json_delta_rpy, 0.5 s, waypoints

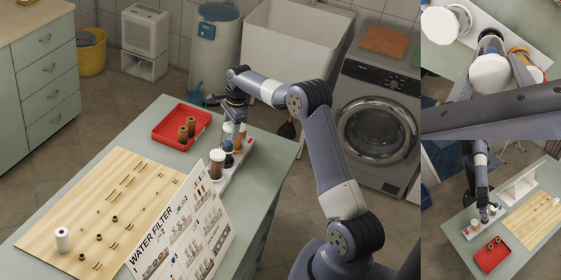R 545 -350 187, 1 0 -100, 76 -65 0, 55. Base. Camera 155 884 1198, 27 -72 -64, -90 -43 10

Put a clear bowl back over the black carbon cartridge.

{"arm": {"position": {"x": -0.3, "y": -0.4, "z": -53.0}, "rotation": {"roll": -0.1, "pitch": -0.1, "yaw": 0.0}, "grip": 0.41}}
